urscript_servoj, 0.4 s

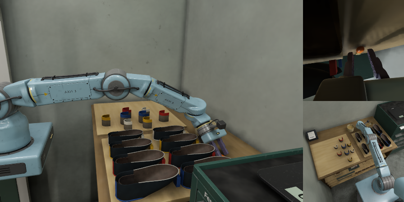R joints 11 76 5 39 -74 63 -107, 809 -244 20, 24 -67 -71, 94 35 -1, 32. Torso joints 468. Camera 357 -820 416, 29 92 -28, 96 -29 3
servoj([0.1923, 1.3275, 0.0949, 0.6871, -1.2958, 1.0960, -1.8698])
rq_move(143)
set_torso([0.468])

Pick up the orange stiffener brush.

servoj([0.1921, 1.3367, 0.0939, 0.6796, -1.2954, 1.0941, -1.8684])
